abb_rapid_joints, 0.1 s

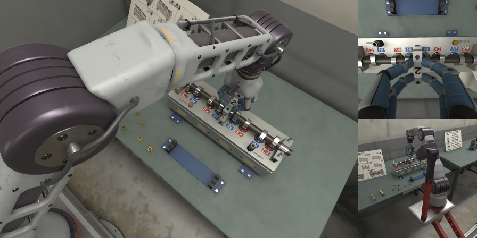R joints 15 40 71 0 69 -105, 900 -171 1097, 0 0 -100, -1 100 0, 12, tips 19 -13 146, 18 15 146, -18 14 146, -18 -13 146. Torso joints 470. Base. Camera 558 -249 1639, 32 28 -91, 65 -76 -1
MoveAbsJ [14.7,40.3,70.8,-0.3,68.9,-105.4], vmax, fine, tool0;
g_MoveTo 11.6;
Set_thumb [18.5,-12.9,145.9];
Set_index [18.4,14.7,146.1];
Set_middle [-18.4,14.4,146.0];
Set_ring [-18.4,-13.3,145.8];
Set_torso [469.9];
Set_base [0.0,0.0,0.0];

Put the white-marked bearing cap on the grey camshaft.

MoveAbsJ [14.7,40.4,71.0,-0.3,68.6,-105.4], vmax, fine, tool0;
g_MoveTo 0.5;
Set_thumb [18.5,8.5,135.0];
Set_index [18.4,-17.0,129.1];
Set_middle [-18.4,-15.6,129.9];
Set_ring [-18.4,16.5,129.8];
